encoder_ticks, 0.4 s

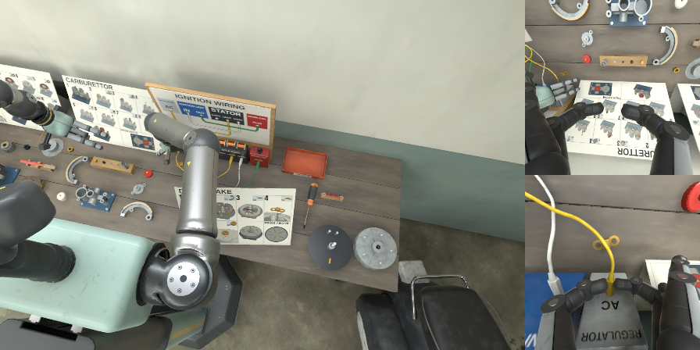R joints 87 -8 -122 63 -54 4 69, 577 86 66, 14 8 -99, -13 99 6, 6, tips 0 -15 129, 23 88 141, 0 8 130, -23 78 145. L joints 134 69 -129 123 -75 10 47, 460 348 304, 14 -8 -99, 8 99 -7, 23, tips 0 21 129, 23 -103 129, 0 -19 131, -23 -103 129. Torso joints 847. Base. Camera 82 -392 1208, 37 8 -93, 20 -98 0
3035,1953,660,2769,1438,2089,2831,6,0,-15,129,23,88,141,0,8,130,-23,78,145,3568,2832,583,3446,1191,2162,2581,23,0,21,129,23,-103,129,0,-19,131,-23,-103,129,847,0,0,2048

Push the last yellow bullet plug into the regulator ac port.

3035,1949,659,2761,1439,2095,2825,8,0,-16,129,23,89,140,0,10,130,-23,78,145,3567,2831,583,3444,1192,2162,2580,23,0,21,129,23,-103,129,0,-20,131,-23,-103,129,847,0,0,2048
